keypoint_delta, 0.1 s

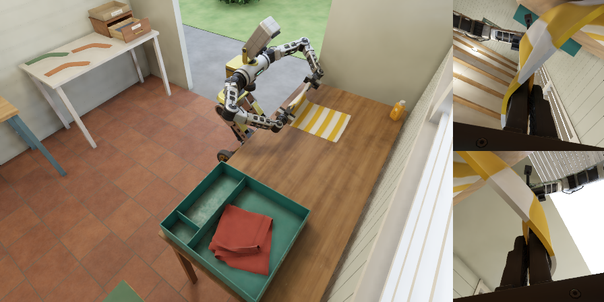R 360 1054 1305, 57 0 82, -78 -31 54, 5. L 491 1054 1495, -57 0 -82, 78 31 -54, 5. Base. Camera 1180, -4 74 67, 100 5 0

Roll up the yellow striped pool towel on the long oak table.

R500501497496502504505498497 L502501500495502503505498496 B500500500
